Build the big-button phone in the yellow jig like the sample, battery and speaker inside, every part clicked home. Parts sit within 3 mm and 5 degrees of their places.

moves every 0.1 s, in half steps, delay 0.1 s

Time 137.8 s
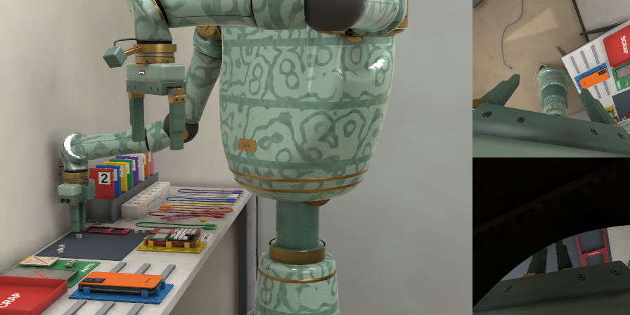C509 R391619687498600500532500595017e463549684 L468538520500600500439500579110e534483490

R500508500
R500516500502498500500
R500516500
R500512500
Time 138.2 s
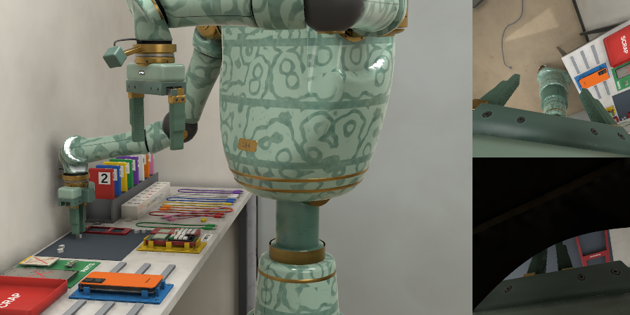C509 R391622687498600501531499595017e463549684 L468538520500600500439500579110e534483490

R500506500
R500502500500500500490
hold
hold
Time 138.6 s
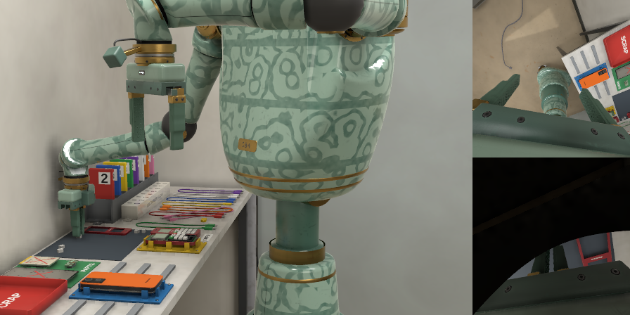C509 R391623687498600501531499595009e462549684 L468538520500600500439500579110e534483490

hold
R500498500498500500497
R500486500500500500504
R502472500500498500500
R515462496500492500500
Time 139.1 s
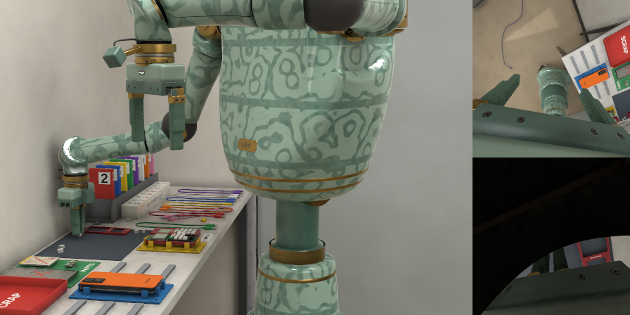C509 R391620687498600501531499595009e463549684 L468538520500600500439500579110e534483490

R530460493500482500500
R555466487500464500500
R578474481498448500500
R601484476498434498500
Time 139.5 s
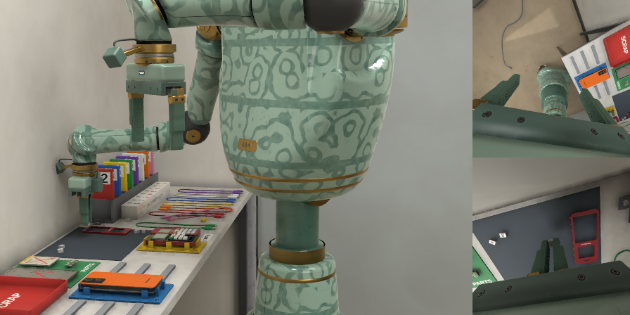C509 R402613684497600501506499600009e476551689 L468538520500600500439500579110e534483490

R614492472500426498500
R621496469500422498500
R621500467498422498500
R621502469498422498500
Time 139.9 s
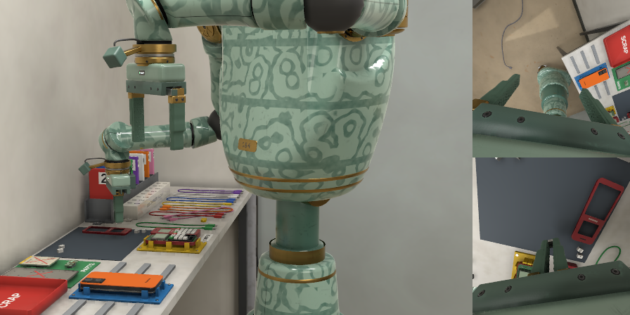C509 R426612677498600501453498588009e497548698 L468538520500600500439500579110e534483490

R621502469498422498500e589460535
R621502469498422500500
R619504469500422500500
R608506471500430500500
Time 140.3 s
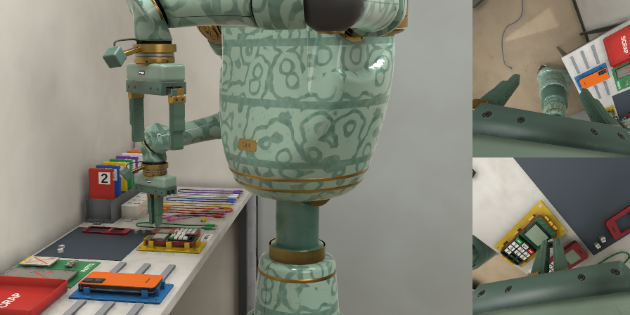C509 R449612672498600500416498554009e511541704 L468538520500600500439500579110e534483490

R593508477500440498500
R563508484498458498500
R538510490498474500500
R519506495
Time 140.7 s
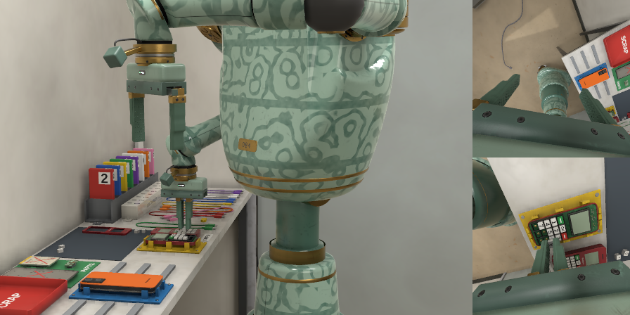C509 R466614667498600499402499518009e519532709 L468538520500600500439500579110e534483490

hold
R500500500500500500500
R500500500
R500500500
R500504500502500498500
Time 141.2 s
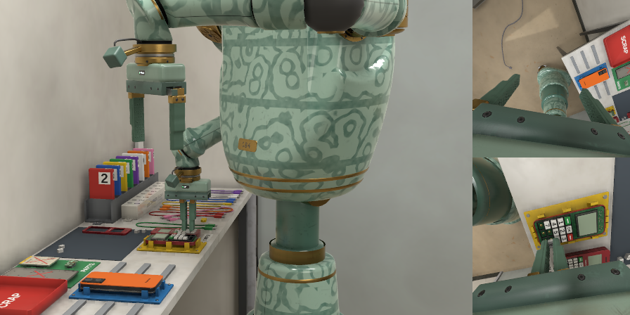C509 R467615667498600499401498515009e520531710 L468538520500600500439500579110e534483490

R498512500
R498516500
R500516502
R500510500
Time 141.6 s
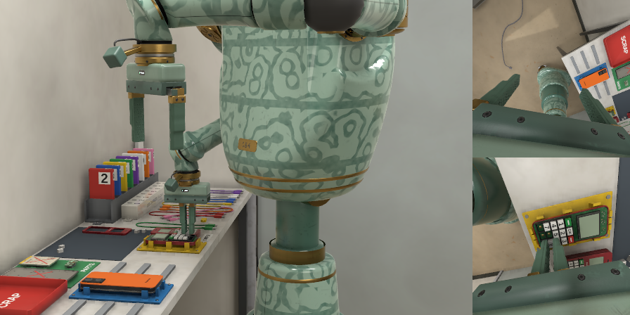C509 R467617667499600500401499515009e519532709 L468538520500600500439500579110e534483490

hold
hold
hold
R500506500500500500510
R500506500500500500509
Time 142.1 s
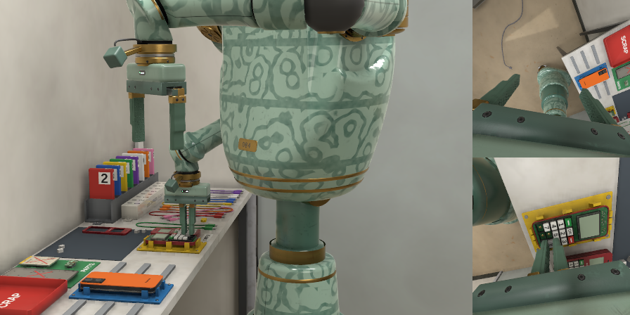C509 R467617667498600500401498515009e519532709 L468538520500600500439500579110e534483490

hold
hold
R500502502
R500492502
R498486502
